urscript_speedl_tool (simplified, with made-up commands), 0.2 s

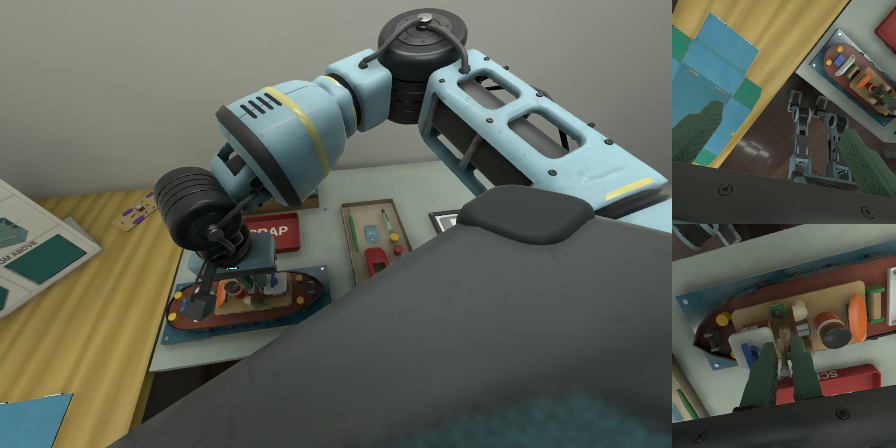R -149 398 156, 0 100 0, -99 0 -13, 14. L -407 115 14, 0 100 0, 84 0 54, 110. Base. Head -32 54. Camera 517, 0 81 58, 100 0 0

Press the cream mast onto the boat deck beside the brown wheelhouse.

right: speedl(in_tool([0.001, -0.005, -0.117, 0.00, 0.00, 0.00]), a=5)
right: rq_move(223)
left: speedl(in_tool([0.000, 0.000, 0.000, 0.00, 0.00, 0.00]), a=5)
left: rq_move(0)
set_base([0.000, 0.000, 0.00])
set_head([0.00, 0.00])
